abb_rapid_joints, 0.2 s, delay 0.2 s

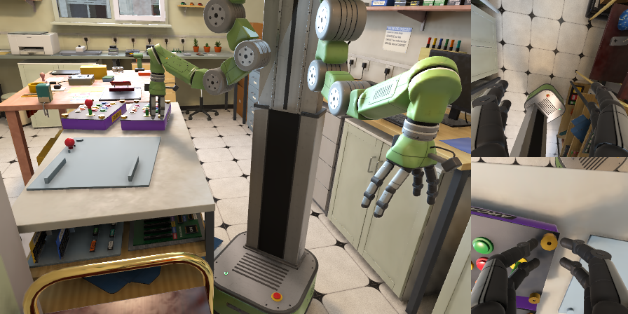R joints 90 -44 84 69 134 134 -8, 99 -532 75, 7 -6 -100, 65 76 0, 34, tips 18 -25 147, 18 25 147, -18 25 146, -18 -25 146. L joints 38 -11 78 49 113 156 -144, 417 462 138, 0 0 -100, 79 -62 0, 126, tips 18 74 147, 18 -74 147, -18 -74 147, -18 74 147. Torso joints 750. Base. Camera 1109 442 494, -80 -45 -41, -50 86 3
T_ROB_R: MoveAbsJ [89.7,-43.7,83.9,68.8,134.2,134.1,-7.5], vmax, fine, tool0;
T_ROB_R: g_MoveTo 34.1;
T_ROB_R: Set_thumb [18.4,-25.2,146.6];
T_ROB_R: Set_index [18.4,24.9,146.5];
T_ROB_R: Set_middle [-18.4,24.7,146.4];
T_ROB_R: Set_ring [-18.4,-24.8,146.3];
T_ROB_L: MoveAbsJ [38.3,-10.9,78.1,48.7,112.7,156.4,-143.6], vmax, fine, tool0;
T_ROB_L: g_MoveTo 126.1;
T_ROB_L: Set_thumb [18.4,74.0,146.6];
T_ROB_L: Set_index [18.4,-74.1,146.5];
T_ROB_L: Set_middle [-18.4,-74.1,146.5];
T_ROB_L: Set_ring [-18.4,74.1,146.5];
Set_torso [750.2];
Set_base [0.0,0.0,0.0];

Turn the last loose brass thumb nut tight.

T_ROB_R: MoveAbsJ [91.2,-43.0,85.1,65.6,131.9,141.2,-68.6], vmax, fine, tool0;
T_ROB_R: g_MoveTo 34.0;
T_ROB_R: Set_thumb [18.4,-25.5,146.6];
T_ROB_R: Set_index [18.4,24.2,146.4];
T_ROB_R: Set_middle [-18.4,24.5,146.4];
T_ROB_R: Set_ring [-18.4,-24.6,146.3];
T_ROB_L: MoveAbsJ [38.3,-10.8,77.2,49.3,113.1,155.9,-143.2], vmax, fine, tool0;
Set_torso [753.6];
Set_base [0.0,-0.1,0.0];
